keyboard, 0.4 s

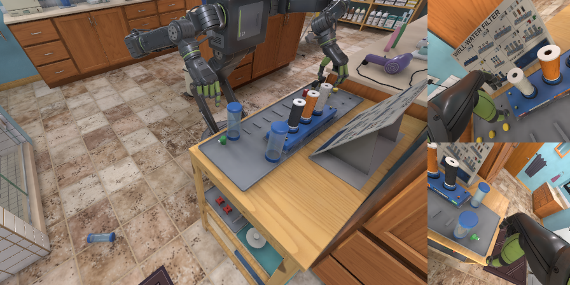R -29 383 613, 1 100 0, 61 -1 -79, 52, tips 15 1 124, 15 92 126, 6 44 75, -10 40 66, -22 39 60. L 477 426 796, 1 100 -4, -60 4 80, 57, tips 15 -10 124, 24 -83 125, 6 -83 125, -10 -40 63, -22 -40 58. Base. Camera 1379, -2 70 71, 100 3 0

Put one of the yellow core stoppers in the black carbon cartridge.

L> d28 f61 w50 q1 ring 0 0 3 little 1 0 1
